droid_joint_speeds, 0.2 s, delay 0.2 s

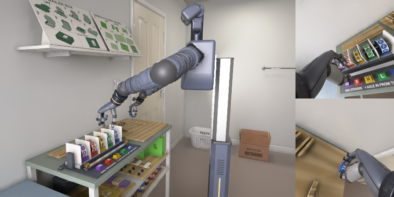R joints 52 53 -84 72 33 -40 73, 597 -423 54, 0 0 -100, 92 -40 0, 26, tips 16 26 124, 24 68 125, 6 67 126, -10 40 63, -21 39 57. L joints 44 75 -69 118 36 -52 59, 481 328 192, 0 0 -100, -100 0 0, 35, tips 15 -22 124, 23 -72 125, 6 -72 125, -10 -41 66, -22 -39 59. Torso joints 901. Base. Camera 26 1241 492, 25 -96 -16, -97 -25 0

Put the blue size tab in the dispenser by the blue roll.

[0.06, 0.05, -0.08, 0.66, -0.16, -0.11, -0.19, 0.88, 0.000, 0.000, 0.000, 0.000, 0.000, 0.000, 0.000, 0.000, 0.000, 0.001, -0.002, -0.013, -0.003, 0.000, -0.008, 0.00, 0.00, 0.00, 0.01, -0.01, -0.01, 0.01, 0.64, 0.000, 0.000, 0.000, 0.000, 0.000, 0.000, 0.000, 0.000, 0.000, 0.000, 0.000, 0.000, 0.000, 0.000, 0.000, 0.001, 0.000, 0.000, 0.00]
